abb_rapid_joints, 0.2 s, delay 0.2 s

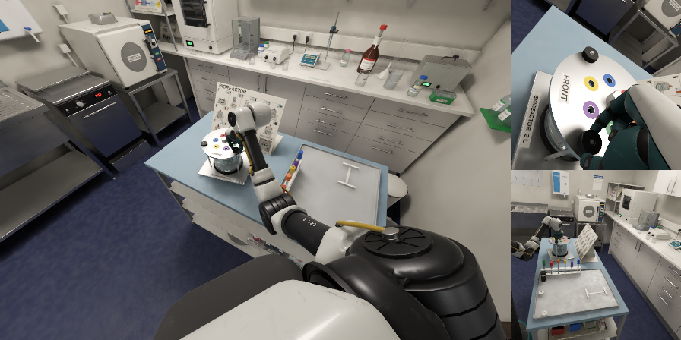R joints 36 1 91 17 -93 -21, 588 -188 184, 0 0 -100, 89 46 0, 14, tips 13 27 125, 15 66 126, 6 45 70, -10 42 62, -22 41 56. Torso joints 449. Base. Head -25 50. Camera 63 -36 688, 58 -27 -77, -42 -91 0
MoveAbsJ [36.5,1.0,91.1,16.9,-93.5,-21.4], vmax, fine, tool0;
g_MoveTo 13.9;
Set_thumb [12.8,26.6,124.5];
Set_index [15.3,66.2,125.7];
Set_middle [6.3,44.8,69.9];
Set_ring [-9.7,42.0,61.6];
Set_little [-21.8,40.9,56.0];
Set_torso [449.4];
Set_base [0.0,0.0,0.0];
Set_head [-25.0,49.9];

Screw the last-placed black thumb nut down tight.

MoveAbsJ [36.5,0.9,91.1,16.8,-93.6,-21.4], vmax, fine, tool0;
g_MoveTo 17.6;
Set_thumb [3.7,24.7,123.8];
Set_index [25.1,67.3,124.9];
Set_middle [6.3,44.8,69.1];
Set_little [-20.9,41.0,55.2];
Set_head [-24.9,49.9];
